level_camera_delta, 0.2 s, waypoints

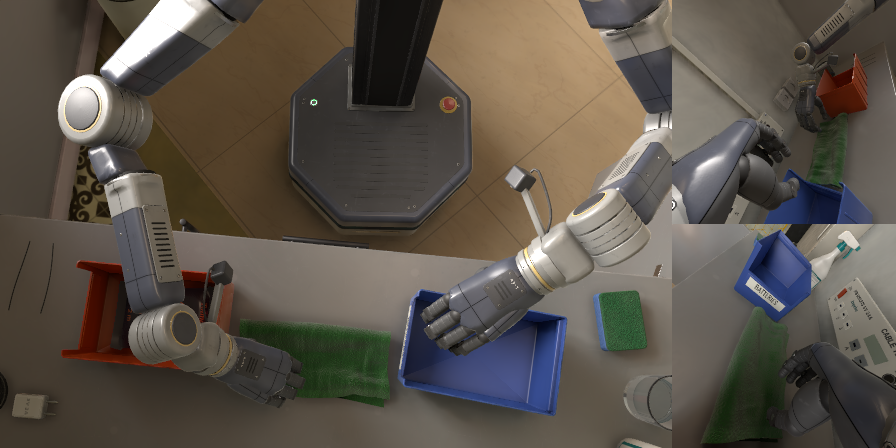R -103 1000 -34, 0 99 -10, 94 -4 -33, 42, tips 15 18 124, 21 75 125, 4 75 126, -13 76 122, -27 78 110. L 144 847 41, -28 94 -21, 80 35 48, 30, tips 15 -24 124, 21 -70 125, 4 -69 125, -13 -69 122, -28 -72 109. Camera 1067, 0 98 19, 100 0 0

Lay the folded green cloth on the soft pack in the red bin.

R503504507503485499501t500500500i500500500m500500500r500500500l500500500 L510491513501503504501t500500500i500500500m500501500r500500500l500500500
